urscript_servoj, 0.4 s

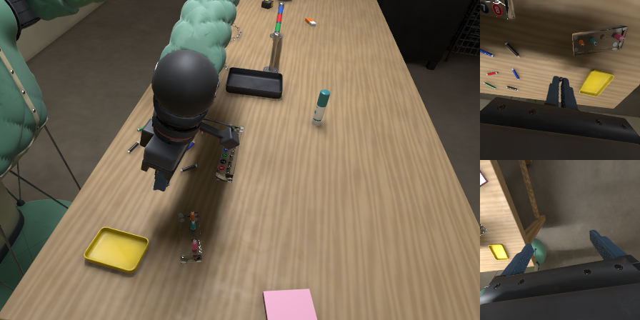R joints 0 109 10 103 111 -95 16, 603 -652 1020, 0 0 -100, 0 -100 0, 110. L joints 108 6 -96 100 -61 85 -99, 570 -229 900, -22 4 -98, -17 -99 0, 6. Torso joints 447. Camera 692 -641 1349, 1 74 -68, 99 7 9
servoj([-0.0049, 1.9076, 0.1815, 1.8059, 1.9346, -1.6502, 0.2818]) # right
rq_move(0) # right
servoj([1.8883, 0.1110, -1.6829, 1.7492, -1.0596, 1.4768, -1.7361]) # left
rq_move(241) # left
set_torso([0.447])

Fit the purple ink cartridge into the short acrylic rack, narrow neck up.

servoj([-0.0055, 1.9086, 0.1824, 1.8053, 1.9355, -1.6504, 0.2817]) # right
servoj([1.9918, 0.0630, -1.7324, 1.7695, -1.2375, 1.3646, -1.5522]) # left
rq_move(255) # left
